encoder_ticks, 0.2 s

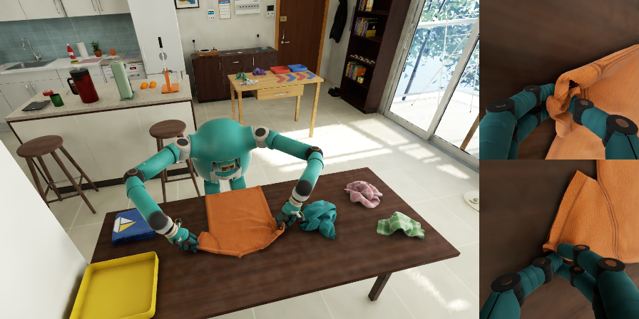R joints 109 73 -75 78 120 -73 -60, 611 -225 21, 0 46 -89, 9 89 45, 0, tips 0 -5 146, 12 6 148, -12 1 145. L joints 101 69 -59 86 -75 81 -39, 592 191 28, 0 -38 -93, 21 -91 37, 4, tips 0 12 145, 12 -9 146, -12 -9 146. Torso joints 312. Base. Camera 1311 -120 959, -81 14 -58, 20 98 -5
3285,2880,1190,2934,3411,1216,1366,0,0,-5,146,12,6,148,-12,1,145,3200,2836,1377,3026,1198,2966,1610,4,0,12,145,12,-9,146,-12,-9,146,312,0,0,2048

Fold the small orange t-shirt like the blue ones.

3285,2880,1190,2933,3411,1216,1365,1,0,6,140,12,-5,142,-12,-5,143,3215,2831,1369,3023,1186,2986,1615,46,0,35,145,12,-31,146,-12,-31,146,312,0,0,2048
